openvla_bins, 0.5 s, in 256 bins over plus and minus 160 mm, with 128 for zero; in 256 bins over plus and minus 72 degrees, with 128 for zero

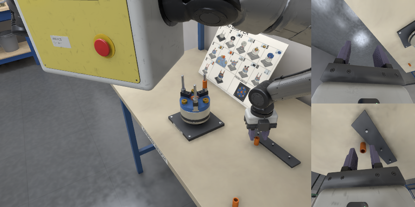R 365 111 901, 12 81 58, 99 -5 -13, 34. L -150 -166 1078, 11 81 58, 88 19 -44, 60. Base. Camera 698, -11 -81 -58

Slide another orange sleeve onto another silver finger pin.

129 139 136 128 128 128 92 128 128 128 128 128 128 162 128 128 128
